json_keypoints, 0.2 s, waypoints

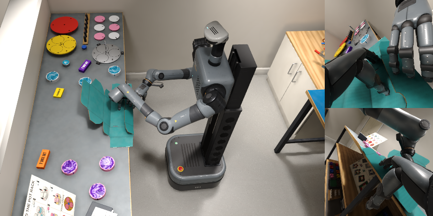R 462 -74 856, 34 37 -87, 57 65 50, 96, tips 17 -19 119, 30 113 120, 6 113 121, -19 117 115. L 581 -92 867, 2 -2 -100, -1 100 -2, 89, tips 15 6 124, 28 -98 125, 6 -100 124, -17 -100 121. Base. Camera 523 1170 2408, -11 -61 -79, -99 11 5
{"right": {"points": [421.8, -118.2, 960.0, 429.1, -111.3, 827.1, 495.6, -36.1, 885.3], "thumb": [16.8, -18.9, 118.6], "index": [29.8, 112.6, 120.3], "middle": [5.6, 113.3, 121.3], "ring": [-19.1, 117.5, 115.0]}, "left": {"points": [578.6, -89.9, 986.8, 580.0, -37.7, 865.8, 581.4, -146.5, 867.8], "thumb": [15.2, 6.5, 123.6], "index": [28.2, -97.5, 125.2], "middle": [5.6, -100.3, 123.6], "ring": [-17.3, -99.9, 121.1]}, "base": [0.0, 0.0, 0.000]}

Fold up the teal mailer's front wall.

{"right": {"points": [427.0, -119.9, 953.4, 432.6, -113.6, 820.4, 500.4, -38.8, 877.4], "thumb": [17.0, -19.2, 118.0], "index": [29.8, 112.2, 120.8], "middle": [5.6, 113.4, 121.2], "ring": [-19.2, 118.3, 114.7]}, "left": {"points": [580.2, -89.3, 969.8, 579.6, -42.6, 849.7, 580.6, -136.8, 850.0], "thumb": [16.9, 2.1, 124.6], "index": [28.2, -97.0, 125.8], "middle": [5.6, -99.1, 124.6], "ring": [-17.2, -100.1, 121.1]}}
